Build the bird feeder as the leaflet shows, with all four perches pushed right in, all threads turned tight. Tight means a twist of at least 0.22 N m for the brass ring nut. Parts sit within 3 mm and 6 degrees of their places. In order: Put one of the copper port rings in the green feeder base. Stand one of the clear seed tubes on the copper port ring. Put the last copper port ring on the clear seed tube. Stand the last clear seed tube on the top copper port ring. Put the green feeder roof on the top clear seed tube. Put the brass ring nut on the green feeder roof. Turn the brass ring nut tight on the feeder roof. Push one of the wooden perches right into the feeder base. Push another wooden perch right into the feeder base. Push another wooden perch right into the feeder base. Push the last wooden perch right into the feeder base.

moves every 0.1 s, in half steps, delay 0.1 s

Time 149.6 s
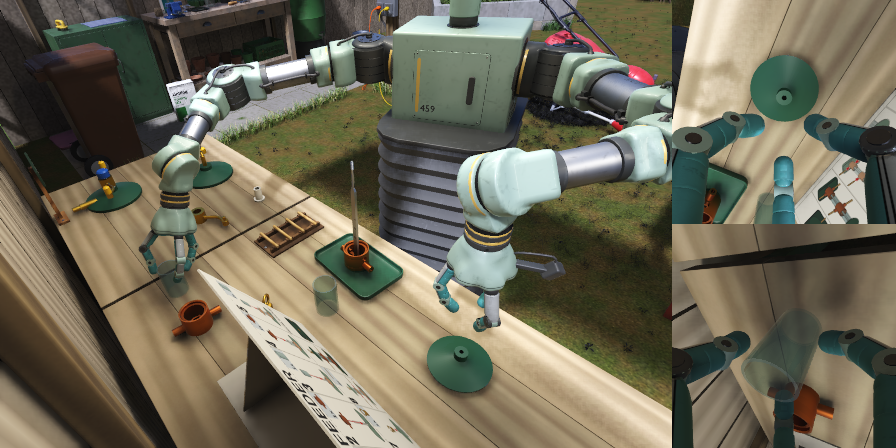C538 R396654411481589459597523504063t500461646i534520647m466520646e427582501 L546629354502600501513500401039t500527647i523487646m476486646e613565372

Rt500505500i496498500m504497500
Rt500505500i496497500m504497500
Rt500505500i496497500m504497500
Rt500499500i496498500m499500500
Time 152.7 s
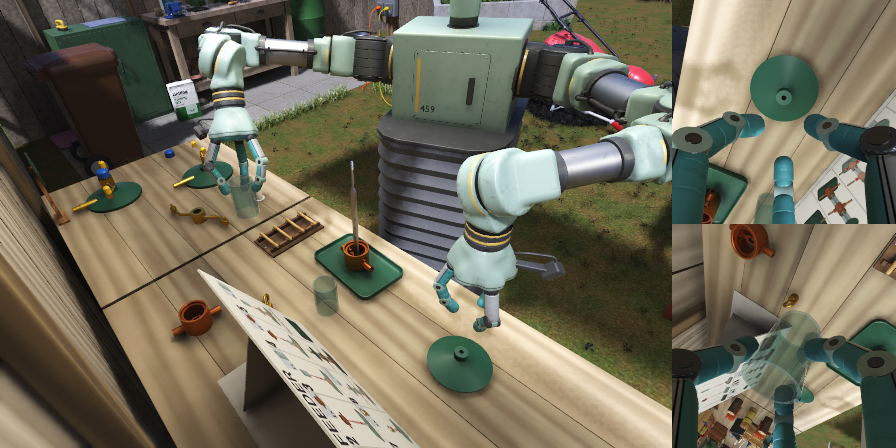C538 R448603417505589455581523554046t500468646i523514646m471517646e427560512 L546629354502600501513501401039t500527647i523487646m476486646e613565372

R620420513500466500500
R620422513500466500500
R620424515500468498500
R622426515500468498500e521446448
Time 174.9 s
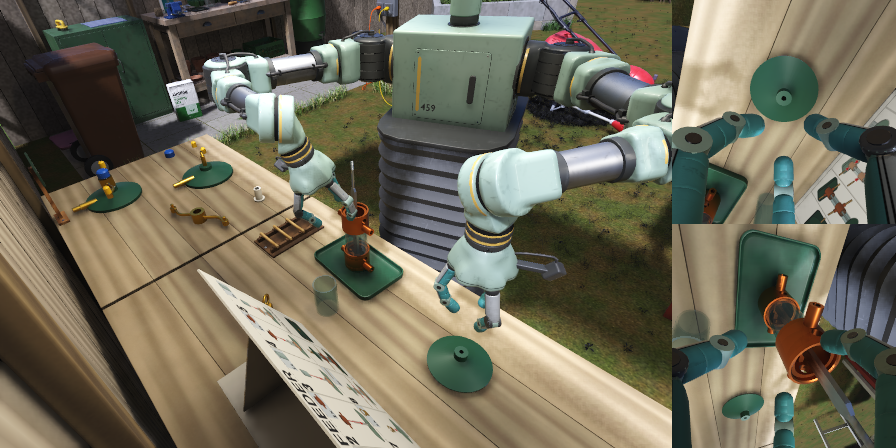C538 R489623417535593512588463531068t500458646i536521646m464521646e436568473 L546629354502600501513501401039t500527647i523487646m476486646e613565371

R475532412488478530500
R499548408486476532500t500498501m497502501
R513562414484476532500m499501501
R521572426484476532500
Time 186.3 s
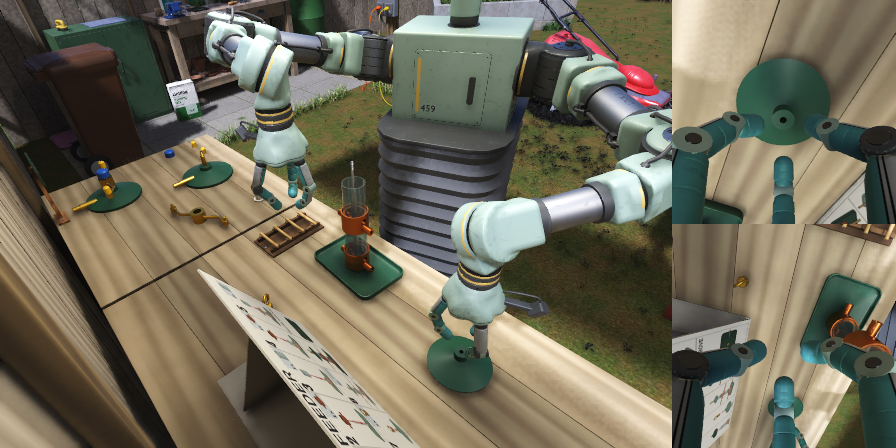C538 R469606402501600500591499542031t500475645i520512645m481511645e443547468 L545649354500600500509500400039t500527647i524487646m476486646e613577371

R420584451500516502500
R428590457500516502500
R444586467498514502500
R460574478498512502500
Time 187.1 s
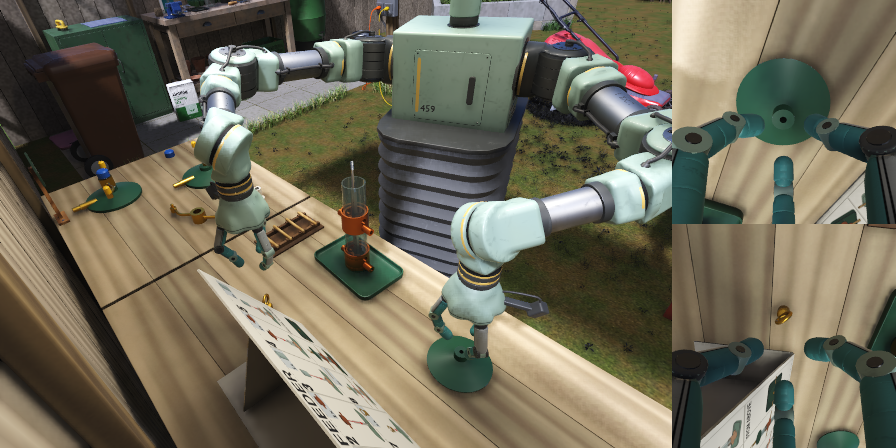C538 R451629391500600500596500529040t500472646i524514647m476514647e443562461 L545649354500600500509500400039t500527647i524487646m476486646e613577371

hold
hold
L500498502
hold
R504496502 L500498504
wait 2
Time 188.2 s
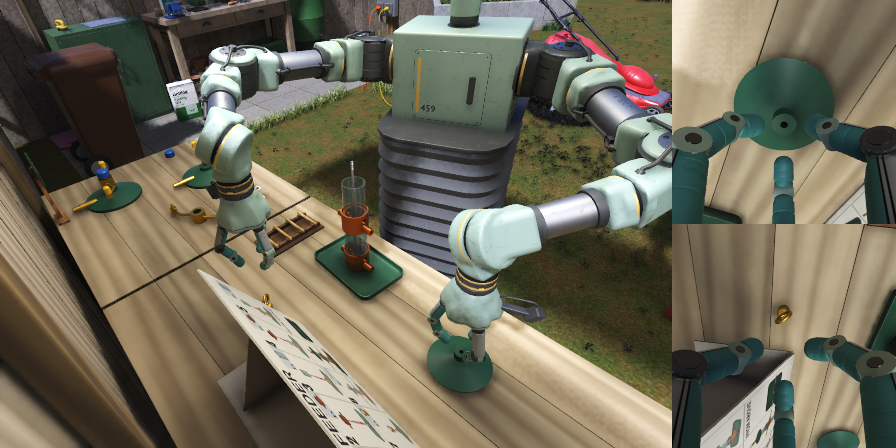C538 R452629391500600500596500529040t500472646i524514647m476514647e443562461 L545653355500600500508500400039t500527647i524487646m476486646e613579371

L502530502
hold
hold
Lt500496500i497502500m503502500
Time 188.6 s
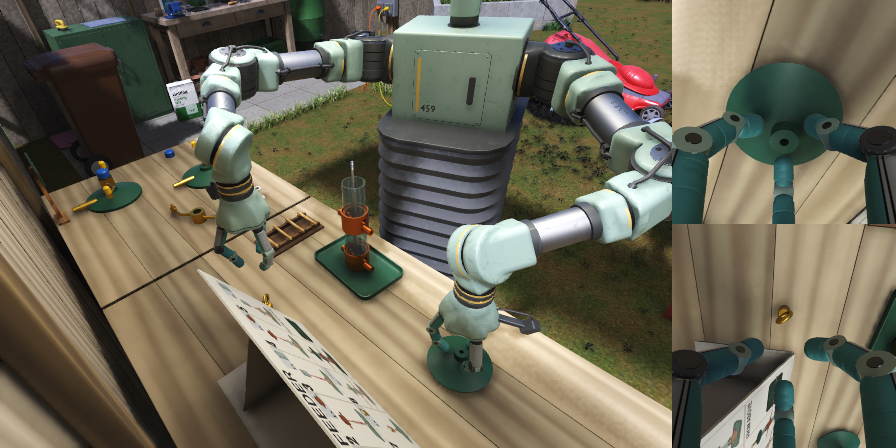C538 R452629391500600500596500529040t500472646i524514647m476514647e443562461 L545659355500600500508500400039t500527647i524487646m476486646e612583371

Lt500495500i496502500
L502498502t500495500i496502500m503502500
Lt500495500i496502500m503502500
Lt500495500i496502500m503502500
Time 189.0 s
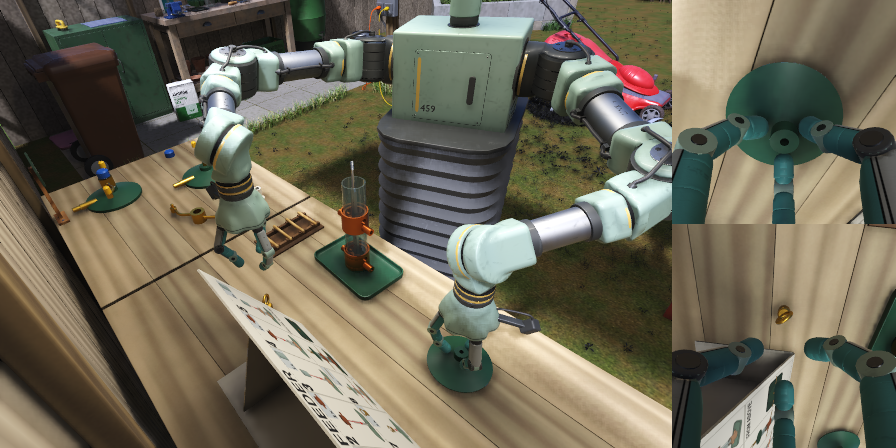C538 R452629391500600500596500529040t500472646i524514647m476514647e443562461 L545659355500600500508500400030t500522647i520489646m479488646e612583371

Lt500495500i496502500m503502500
Lt500495500i496502500m503502500
Lt500501500i496503500m504502500
Li501500500m504502500
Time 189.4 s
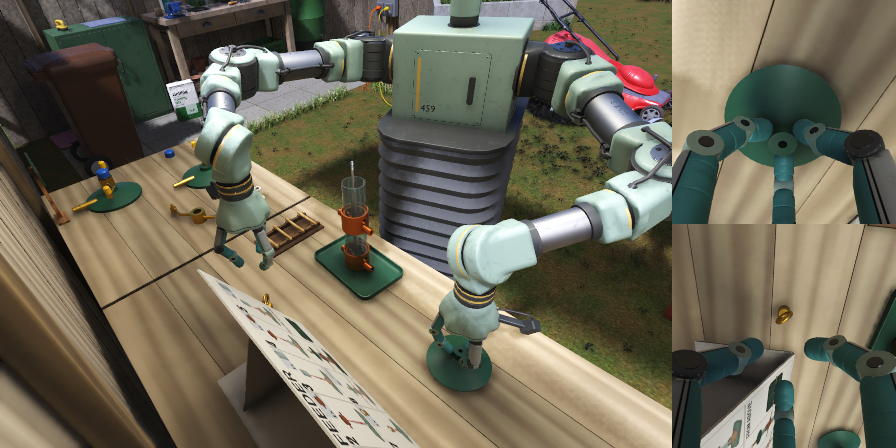C538 R452629391500600500596500529040t500472646i524514647m476514647e443562461 L545659355500600500508500400021t500517647i516490647m483490646e612583371

Lt500496498i496503498m503502498
Lt500489496i489506494m509505495
Li488506494m509505495
Lt500490496i487507493m512507494
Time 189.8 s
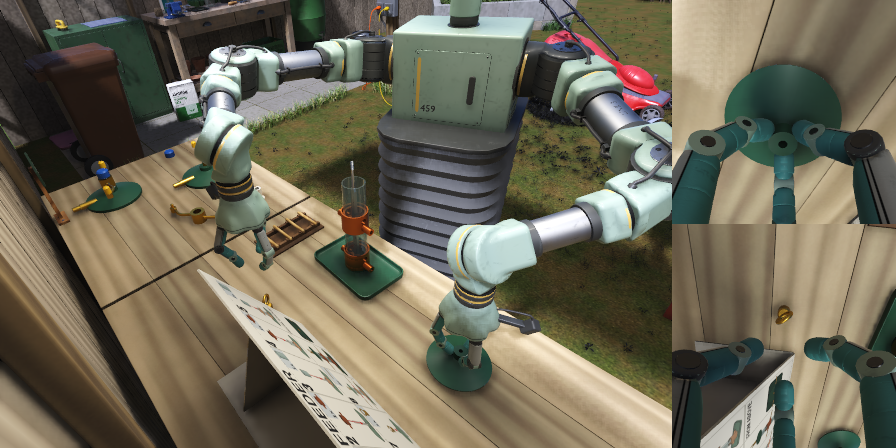C538 R452629391500600500596500529040t500472646i524514647m476514647e443562461 L545659355500600500508500400018t500516646i515491646m484491646e612583371

Lt500490496i486508493
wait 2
L500460504500498502500m513507494
L498422506500496502500
L490386514500492502500
L480372526500488500500
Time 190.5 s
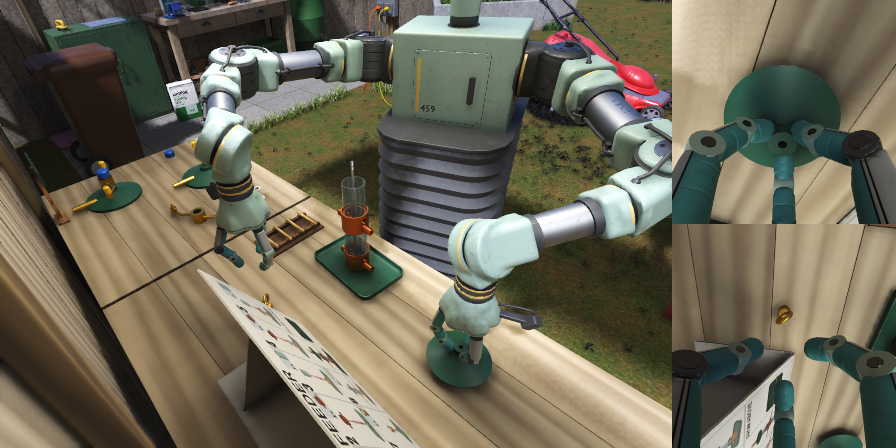C538 R452629391500600500596500529040t500472646i524514647m476514647e443562461 L545654355499600500509500400018t500515646i515491646m484491646e613580371

L468370540500484500500t500489494i484508491m514507492
L460372548500484498500t500487494i482509490m516508491
L453380556500484498500t500486493i481510489m518509490
R502498502 L447384561500484500500
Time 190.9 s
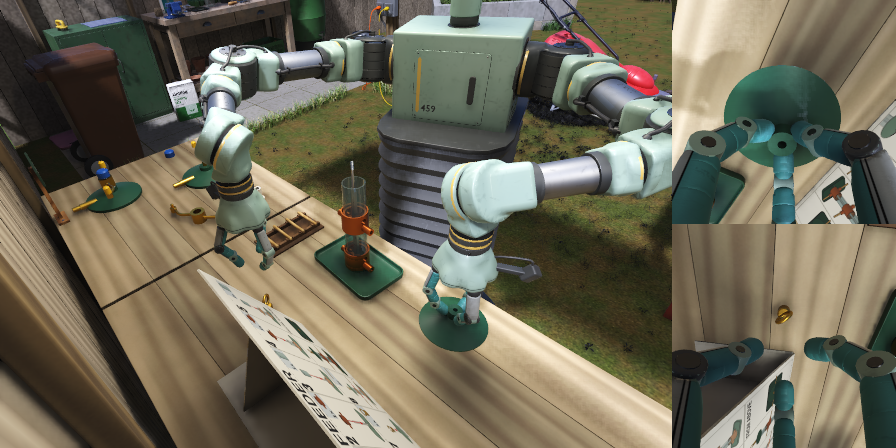C538 R452629391500600500596500529040t500472646i524514647m476514647e443562461 L540633360499600500517500401017t500515646i515491646m485491646e610568371

L443388565500484500500i480511488
L441392569502484500500
L439396571502484500500
L437400575500484500500
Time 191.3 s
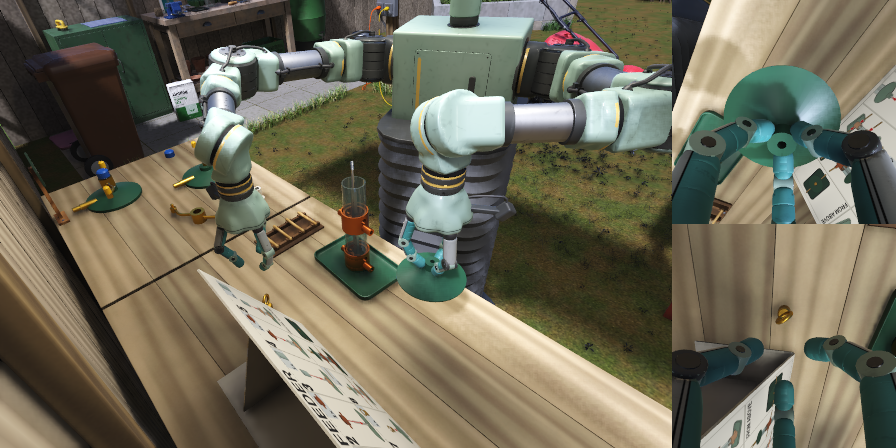C538 R452629391500600500596500529040t500472646i524514647m476514647e443562461 L531615370500600500526500403017t500515646i515491646m485491646e602557373

L435404577500484500500
L433406579500484500500
L431410581500484500500
L429414583500484502500
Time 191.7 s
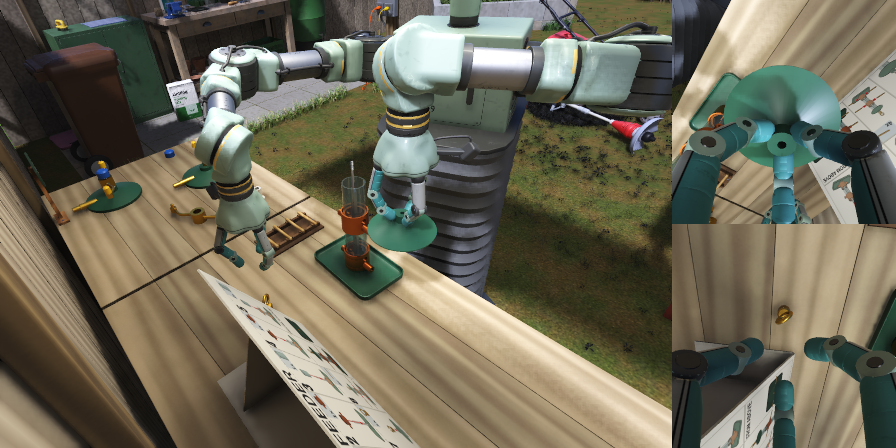C538 R452629391500600500596500529040t500472646i524514647m476514647e443562461 L520598382500600500535500406017t500515646i515491646m485491646e590547379

L427420587500484500500i480510488
L427424589500484500500
L423432591500484500500
L421442595500484502500
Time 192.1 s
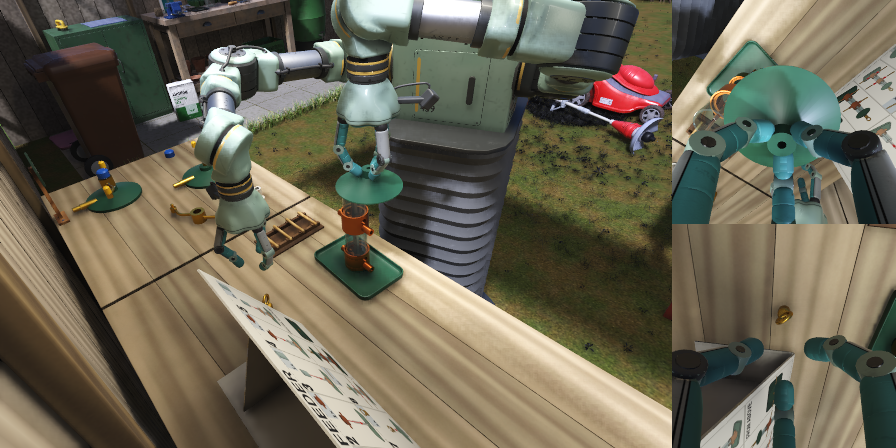C538 R452629391500600500596500529040t500472646i524514647m476514647e443562461 L507585396500600499544499410017t500515646i515491646m485491646e576537388

L419460599500482502500
L421480599500484502500
L435510585500486502500
L453532566500488500500
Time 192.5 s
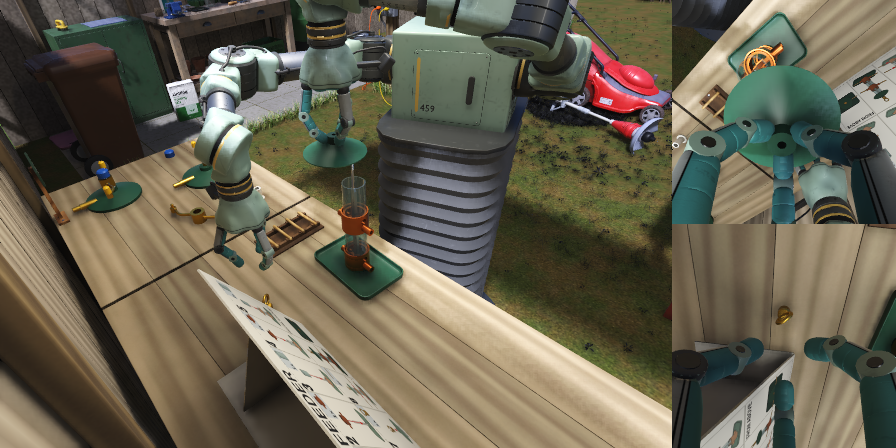C538 R451629391500600500596500529040t500472646i524514647m476514647e443562461 L492577413500600499553499415017t500515646i515491646m485491646e561532401

L476532538
Li480509488
hold
L506498502502500502500m519508489
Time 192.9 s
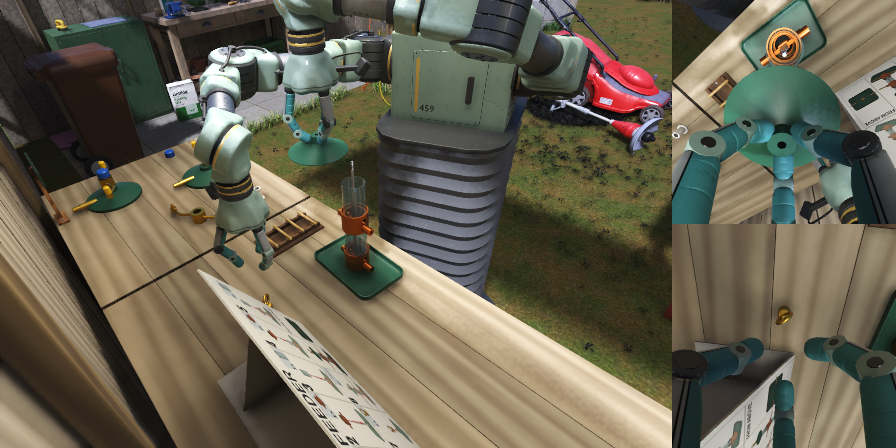C538 R451629391500600500596500529040t500472646i524514647m476514647e443562461 L486582421500600499557499418017t500515646i515491646m485491646e554535405

hold
hold
hold
hold
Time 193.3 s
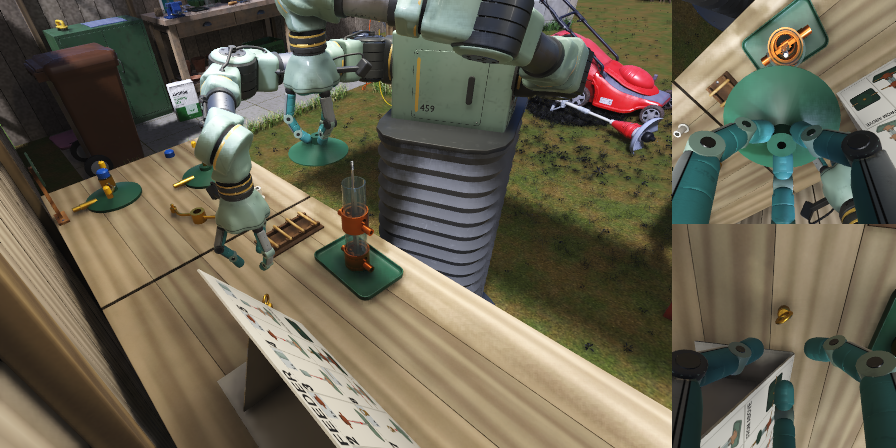C538 R452629391500600500596500529040t500472646i524514647m476514647e443562461 L486582421500600500557500418017t500514646i515491646m485490646e554536405

hold
L506496498
hold
hold
L506498502i480508489m518508490
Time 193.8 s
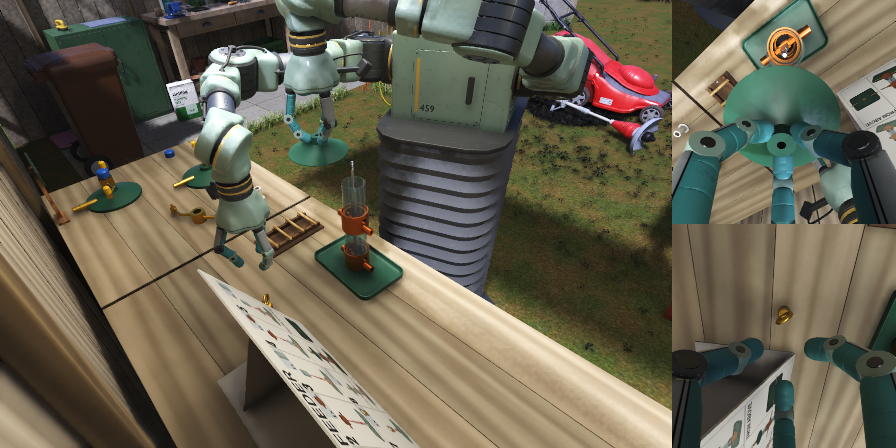C538 R451629391500600500596500529040t500472646i524514647m476514647e443562461 L486582421500600500557500418017t500514646i515491646m485490646e554536405

hold
hold
hold
L526498502
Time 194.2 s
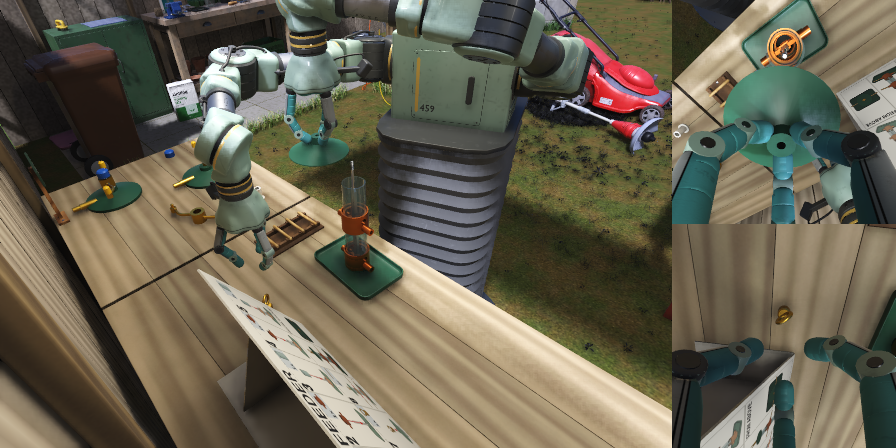C538 R451629391500600500596500529040t500472646i524514647m476514647e443562461 L486582421500600500557500418017t500514646i515490646m485490646e554536404

L548498502
L564502503
L568506503e540514456
L566514505500500498500e536520458
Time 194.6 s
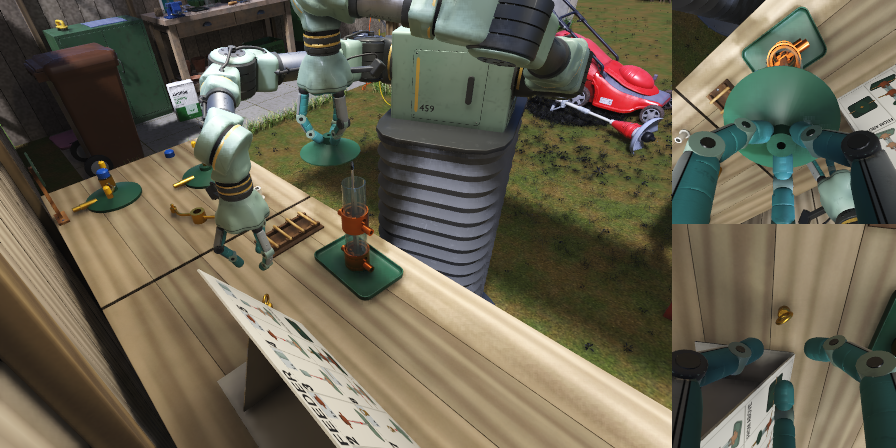C538 R451629391500600500596500529040t500472646i524514647m476514647e443562461 L493583421499600500557500418017t500514646i514490646m485490646e559536400

L560520505
L542524504
L522524502m520508490
L510524502
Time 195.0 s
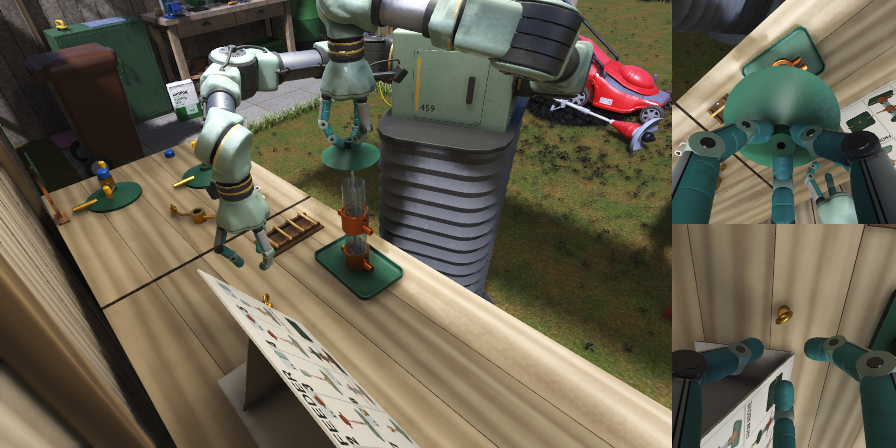C538 R452629391500600500596500529040t500472646i524514647m476514647e443562461 L502586421500600500557500418017t500514646i514490646m485490646e565539394

L504522502
L504514502
hold
hold
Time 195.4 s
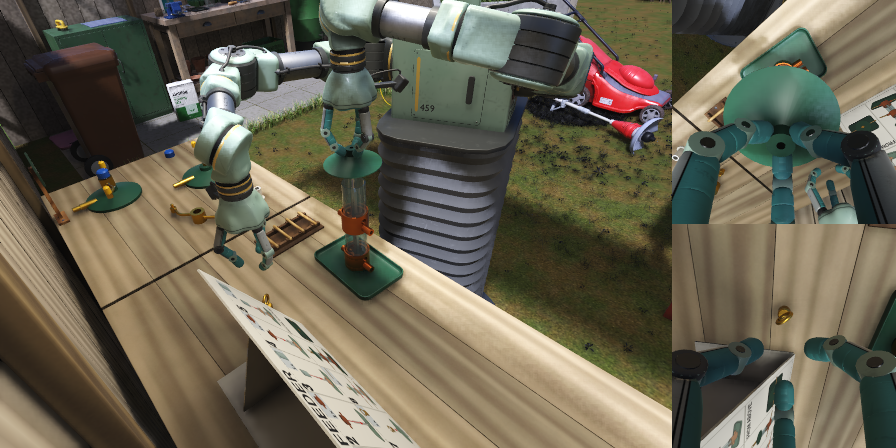C538 R451629391500600500596500529040t500472646i524514647m476514647e443562461 L502590421500600500557500418017t500514646i515490646m485489646e565542392

hold
L504498502
L504502502
L502506502
L504510500
L504512500t499488494m520508489
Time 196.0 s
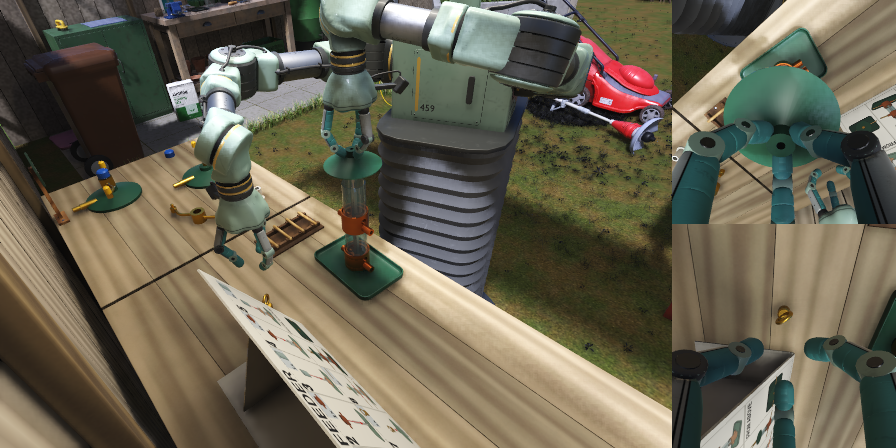C538 R451629391500600500596500529040t500472646i524514647m476514647e443562461 L502591421500600500557500418017t500514646i515490646m485489646e565543392

L504512500
L504512502
L504512502
L504512502
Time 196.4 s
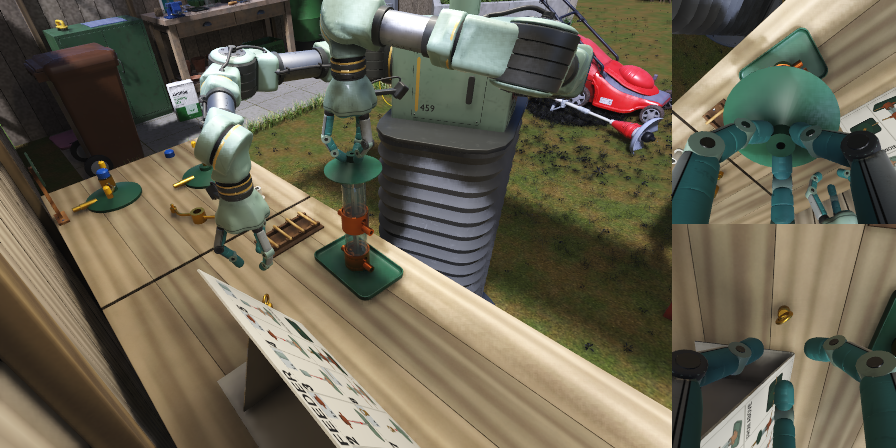C538 R451629391500600500596500529040t500472646i524514647m476514647e443562461 L502593421500600500557500418017t500514646i515490646m485489646e565544391

L502512502
L502512502
L504512502
L504512502
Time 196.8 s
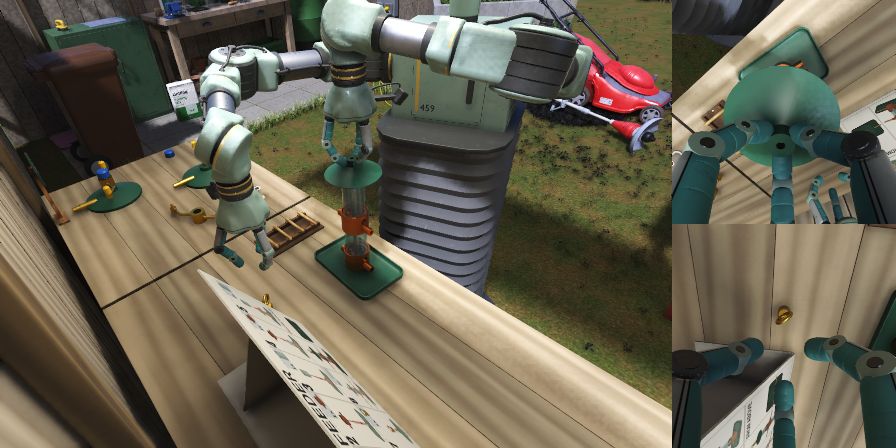C538 R451629391500600500596500529040t500472646i524514647m476514647e443562461 L502596421500600500557500418017t500514646i515490646m485489646e564546391

L504512502
L504512502
L504510500
L504510500
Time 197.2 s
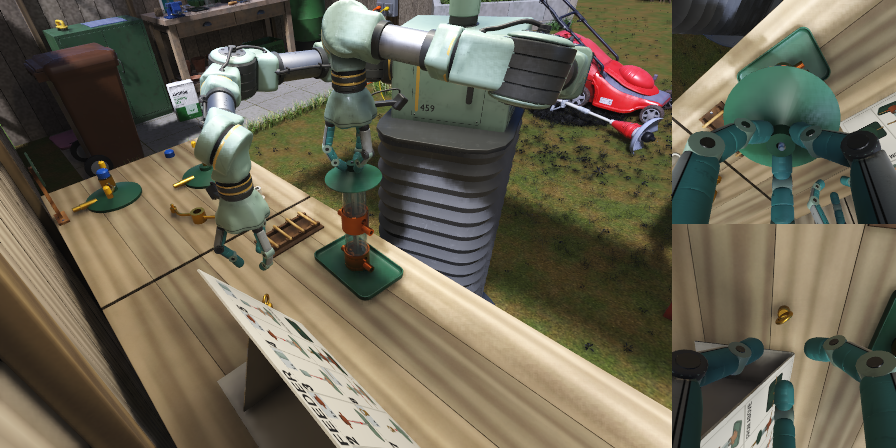C538 R451629391500600500596500529040t500472646i524514647m476514647e443562461 L502599422500600500557500418017t500514646i515490646m485489646e564548390

L504512500
L504510502
hold
hold
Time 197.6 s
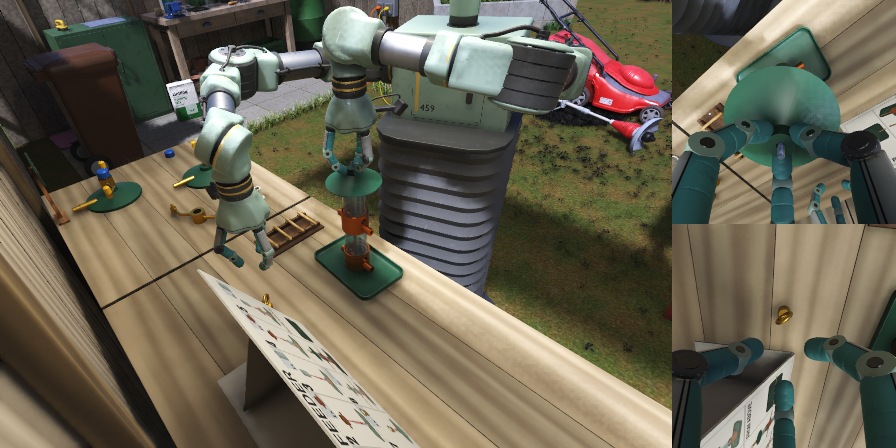C538 R451629391500600500596500529040t500472646i524514647m476514647e443562461 L502601421500600500557500418017t500514646i515490646m485489646e564550390

Lt499489494m520507489
hold
hold
Lt500494497i488505494m511504495
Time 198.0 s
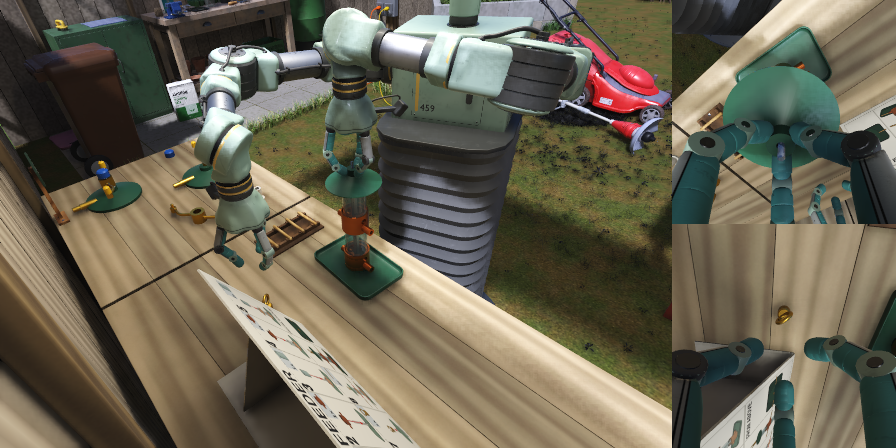C538 R451629391500600500596500529040t500472646i524514647m476514647e443562461 L502601421500600500557500418017t500514646i515490646m485489646e564550389

Lt500499500i499500500m501501500
Lt500501500i501499500m499500500
Lt500503500i502499500m498499500
L502500502t500504500i503498500m497498500
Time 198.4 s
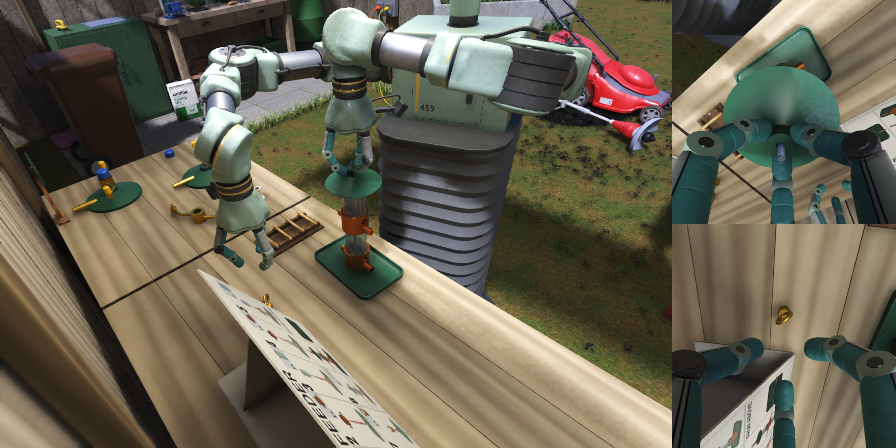C538 R451629391500600500596500529040t500472646i524514647m476514647e443562461 L502601421500600500557500418020t500515646i516489647m483489647e564550389

Lt500509500i506497500m494497500
Lt500510500i506497500m492497500
Li505498500m496499500
Lt500504500m498500500
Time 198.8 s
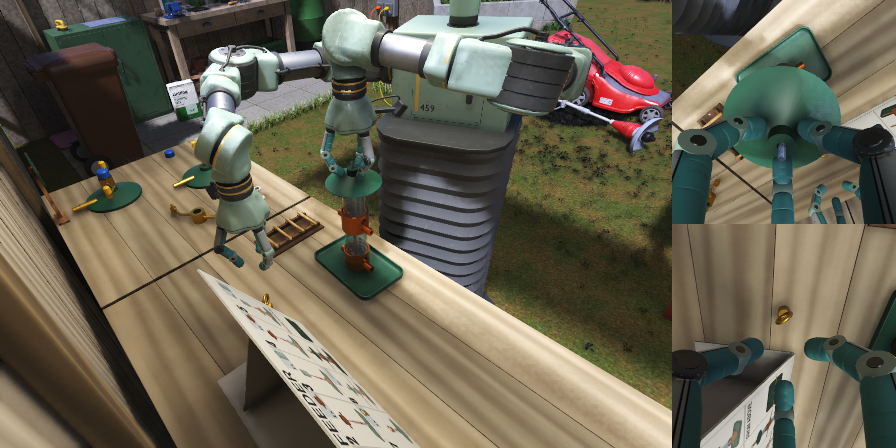C538 R451629391500600500596500529040t500472646i524514647m476514647e443562461 L502601422500600500557500418034t500524646i521486647m478486646e564550390

hold
hold
Li500501500
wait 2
R504516502500490500500 L504464500
R506540502500476500500 L508430496
R506570502500466500500 L522408480500490502500
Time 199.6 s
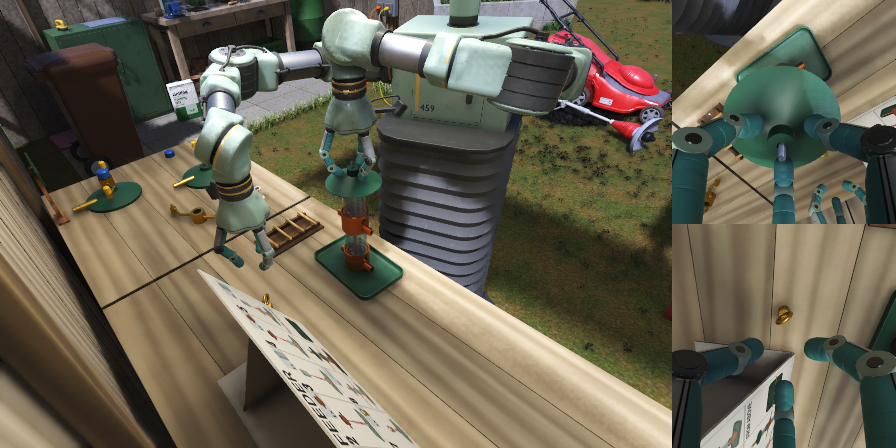C538 R451629391500600500595500530040t500472646i524514647m476514647e443562461 L502601421501600500557500418039t500528646i524486647m476486646e564549390

R506586504500462500500 L540410460500482502500
R506586502500464500500 L563430437500474502500
R506576502500468500500 L577450421500472500500
R504548500 L585470411500472500500
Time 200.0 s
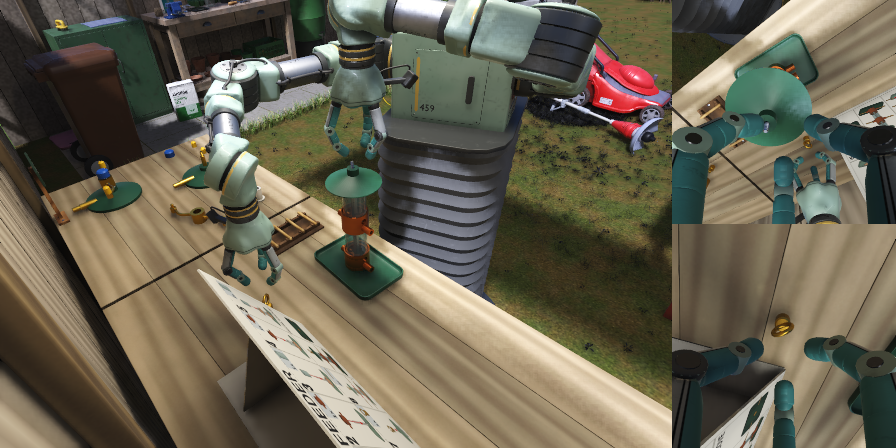C538 R452643391500600500587500549040t500472646i524514647m476514647e443570460 L507586416500600500564500423039t500527646i524486647m476486646e571540389

R504522502500490500500 L589480409500472500500
L589482409500472500500
L587482413500472500500
L575480423500474498500
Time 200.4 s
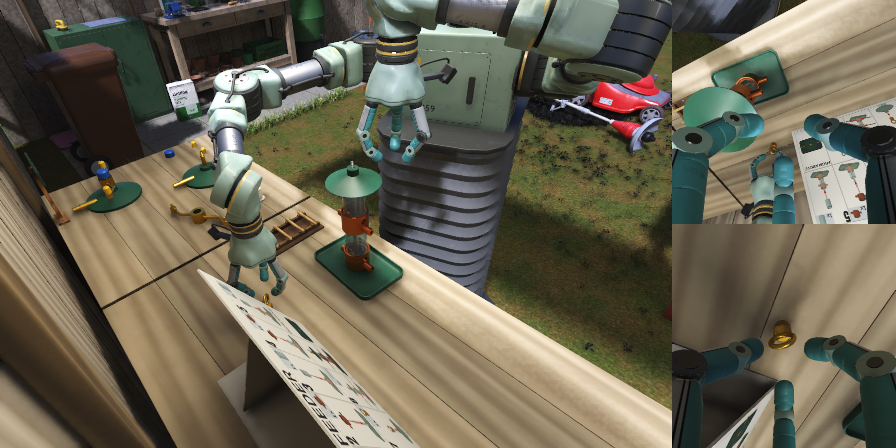C538 R452649391500600500582500557040t500472646i524514647m476514647e444573459 L521582400499600500576501435039t500528646i524486647m476486646e588538382

L561480437500480498500
L538484460500486500500
hold
L506494496498498500500
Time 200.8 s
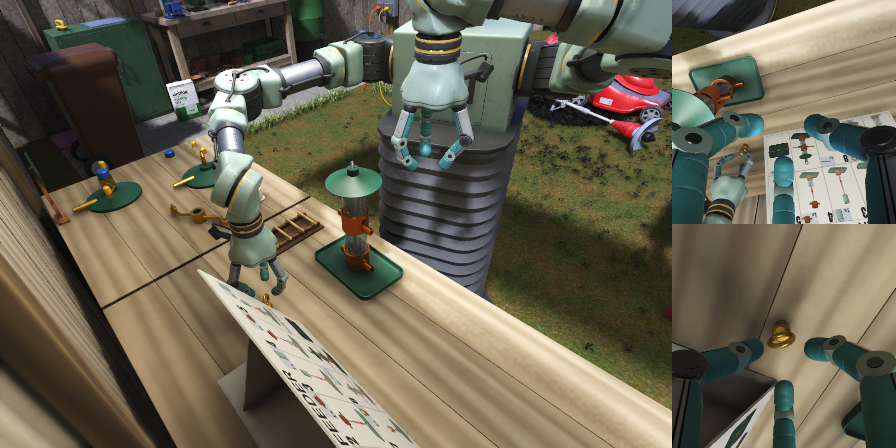C538 R452649391500600500582500557040t500472646i524514647m476514647e443573460 L532579389500600500583501445039t500528646i524486647m476486646e600536380

R502498502 L502496502
hold
hold
hold
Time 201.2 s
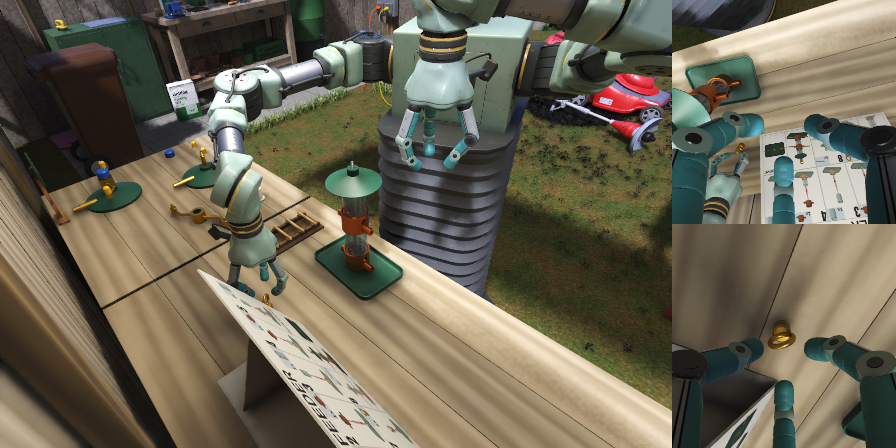C538 R452649391500600500582500557040t500472646i524514647m476514647e443573460 L532579388500600500584500446039t500528646i524486647m476486646e601536380

hold
L500498504
Le492510498
hold
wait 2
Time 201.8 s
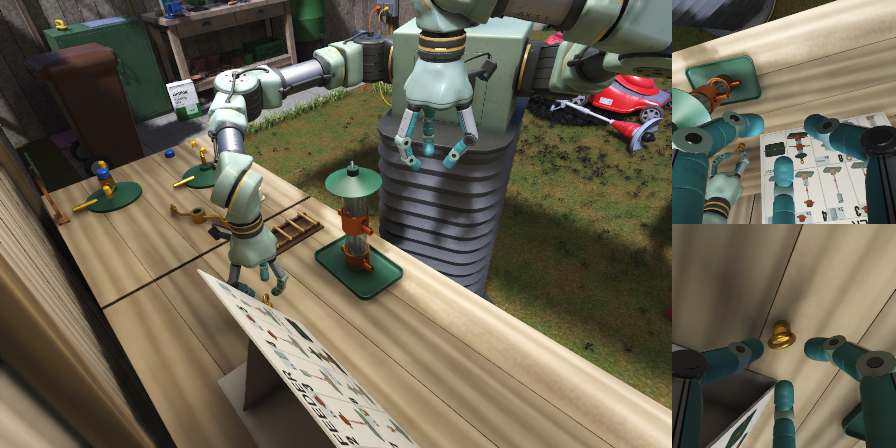C538 R452649391500600500582500557040t500472646i524514647m476514647e443574460 L532579388500600500584500446039t500528646i524486647m476486646e600537380

hold
R500520502
R498544500
R498564500500498502500
R498566500
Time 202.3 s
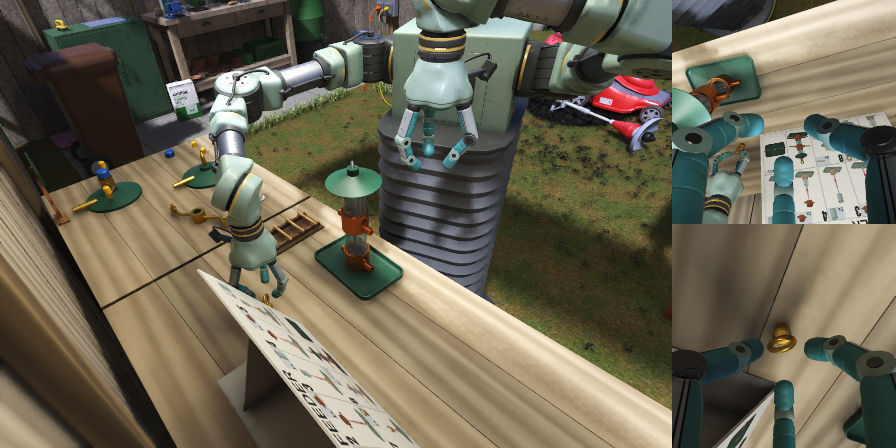C538 R452652391500600500582500557040t500472646i524514647m476514647e444576459 L532579388500600500584500446039t500528646i524486647m476486646e600537380

R500556502
R500542502
R502524502
hold
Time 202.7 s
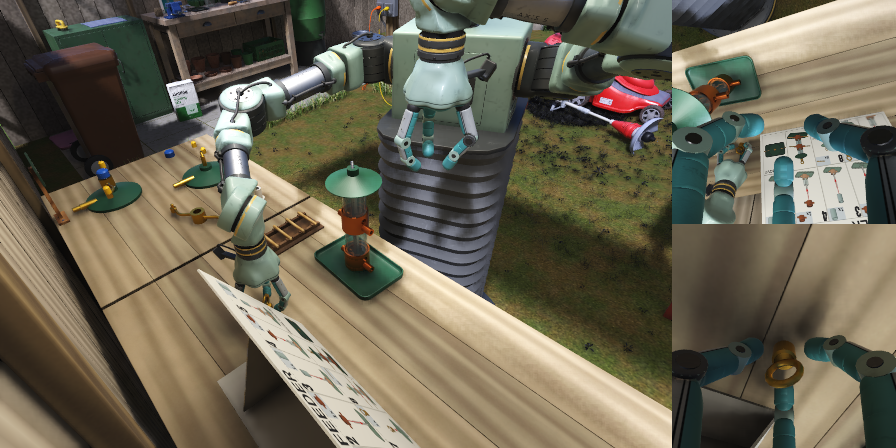C538 R451662391500600500582500557040t500472646i524514647m476514647e445582458 L532579388500600500584500446039t500528646i524486647m476486646e600537380

hold
Rt500504500i496498500m503498500
Rt500505500m504497500
Rt500505500i496497500m504497500
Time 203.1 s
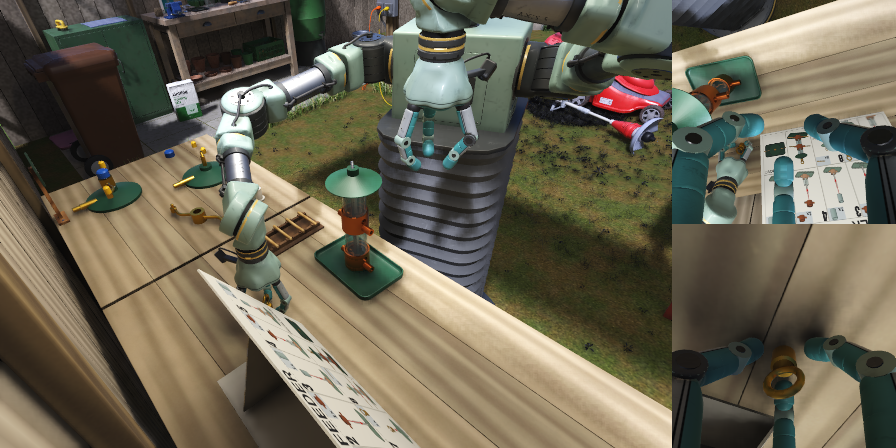C538 R452664391499600500582500557038t500473646i523514647m476514647e445583458 L532579388500600500584500446039t500528646i524486647m476486646e600537380

Rt500505500i496497500m504498500
Rt500505500i496497500m504498500
Rt500505500i495498500m504498500
Rt500505500i495498500m504498500
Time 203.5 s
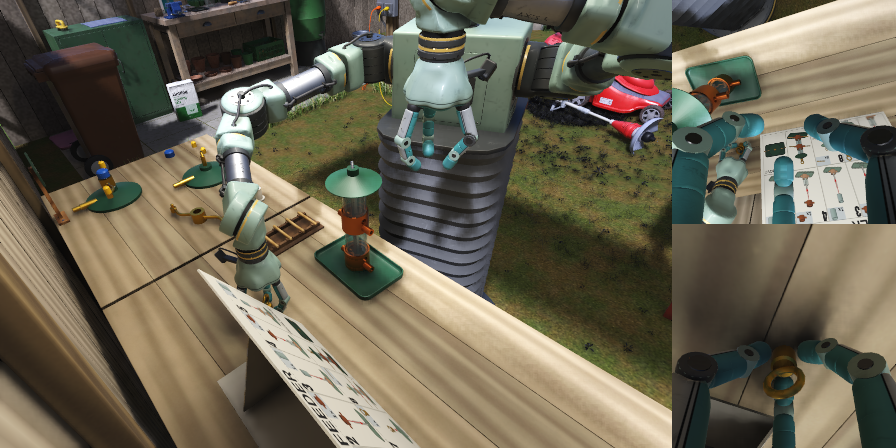C538 R452664391499600500582500557026t500480646i518510647m481511647e445583458 L532579388500600500584500446039t500528646i524486647m476486646e600537380

Rt500505500i495497500m504497500
Rt500501500i495497500m505497500
Rt500503499i496497498m504498498
Rt500507496i490494494m510495494
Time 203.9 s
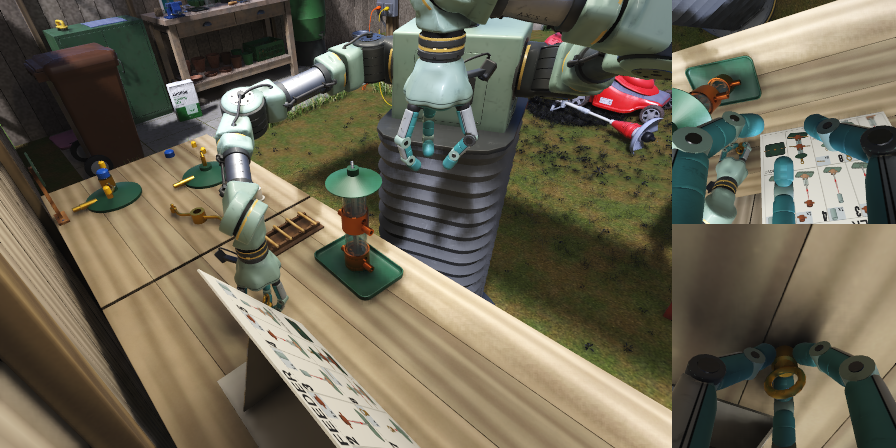C538 R452664391500600500582500557018t500483647i515508648m484509648e445583458 L532579388500600500584500446039t500528646i524486647m476486646e600537380

Rt500512494i485492491m515492491
Rt500512494i485492491
hold
Rm514491492
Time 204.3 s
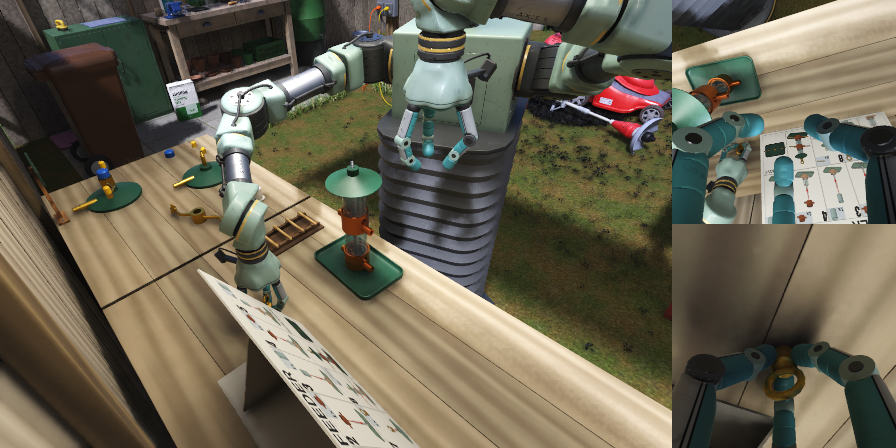C538 R451664391499600500582500557016t500484646i513508646m485509646e445583458 L532579388500600500584500446039t500528646i524486647m476486646e600537380

hold
hold
R502460502500496500500
R504424504500490500500
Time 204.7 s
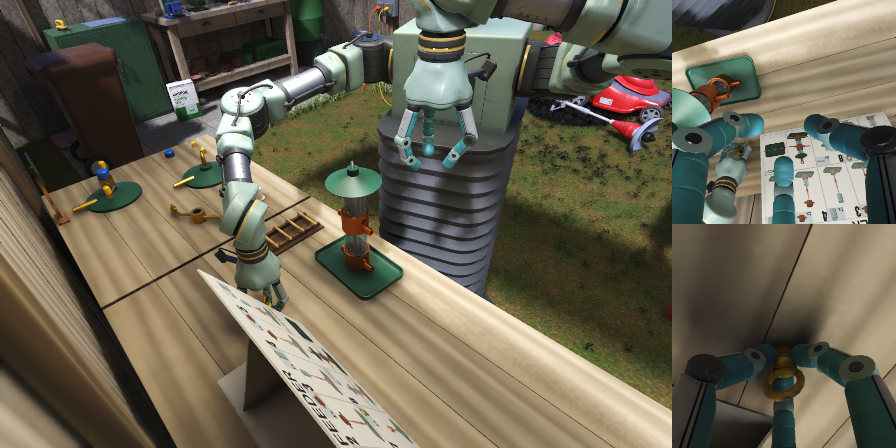C538 R452664391499600500582500557016t500484646i513508646m485508646e445583458 L532579388500600500584500446039t500528646i524486647m476486646e600537380

R512388508500478500500
R524376516500470500500
R538372522500464500500
R546374526500462500500
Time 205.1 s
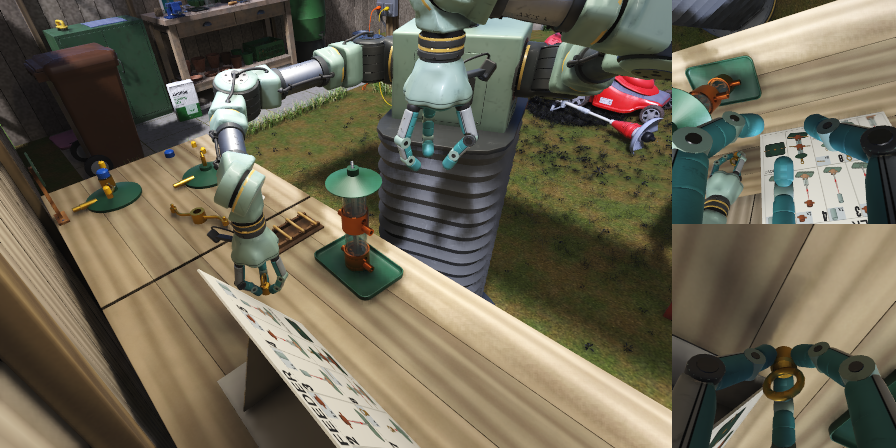C538 R454647392499600500574501567016t500484646i513508646m485508646e443573460 L532579388500600500584500446039t500528646i524486647m476486646e600537380

R554378531502460500500
R558380535502460500500
R564384537502460498500
R568386541500460498500
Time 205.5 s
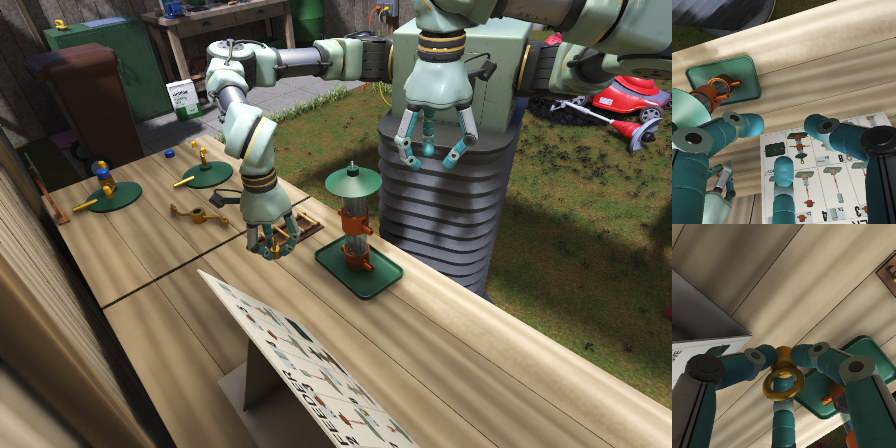C538 R462627397499600500557501582016t500484646i513508646m485508646e442560464 L532579388500600500584500446039t500528646i524486647m476486646e600537380

R572390543500460500500
R574392545500460500500
R578398545502460500500
R582400547502460500500
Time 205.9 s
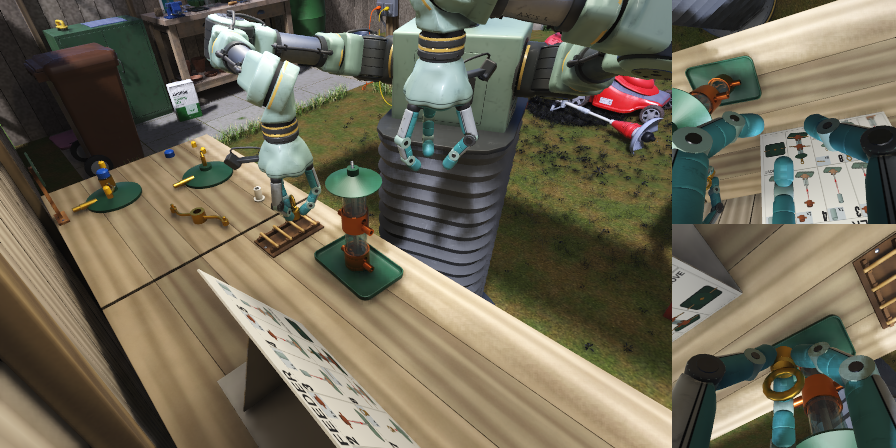C538 R474608404500600499536501593016t500484646i513508646m485508646e443548467 L532579388500600500584500446039t500528646i524486647m476486646e600537380

R586406549502460500500
R589410553500460500500
R595420555500460498500
R597434557502462498500
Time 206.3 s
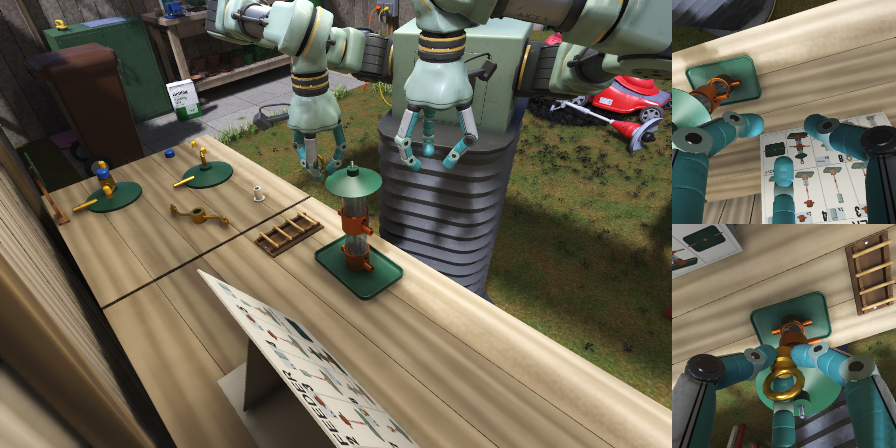C538 R488593412500600500513500599016t500484646i513508646m485508646e447537469 L532579388500600500584500446039t500528646i524486647m476486646e600537380

R589462553502466500500
R574488547502472500500
R548502530500482500500
R524502516
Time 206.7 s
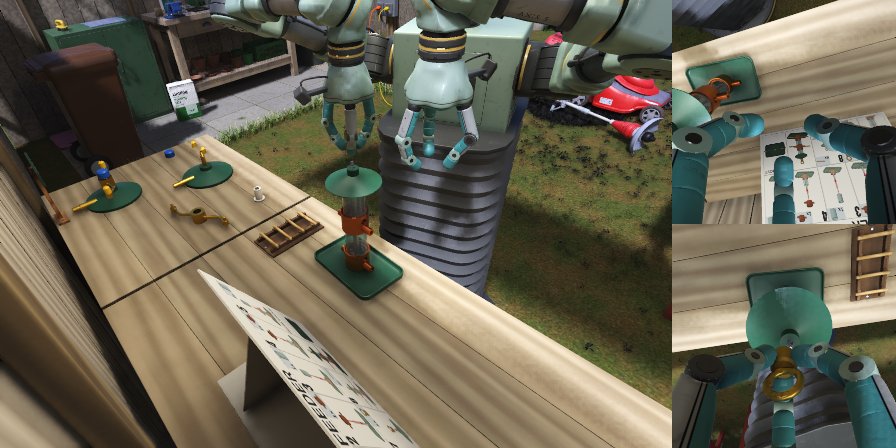C538 R502587420500600500494500600016t500484646i513508646m485508646e451531468 L532579388500600500584500446039t500528646i524486647m476486646e600537380

hold
hold
L502498504
hold
R496506504
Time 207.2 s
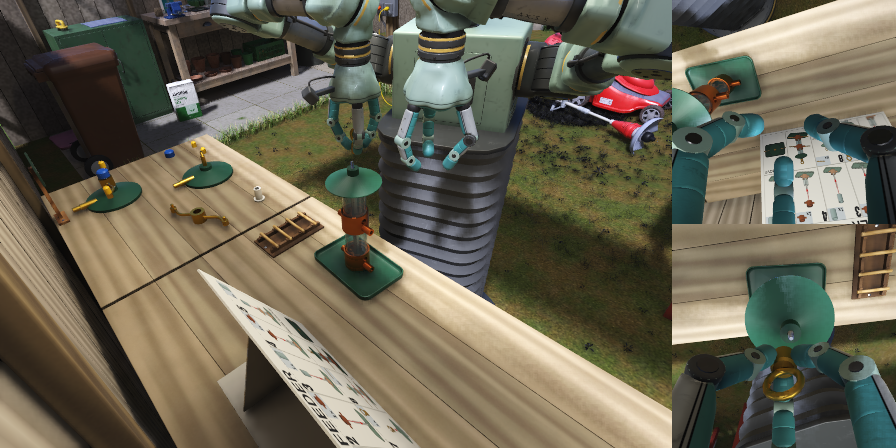C538 R504587421500600500491500600016t500484646i513508646m485508646e451531467 L532579388500600500584500446039t500528646i524486647m476486646e600537380

R488518506
R484528506
R488526506
R494522504
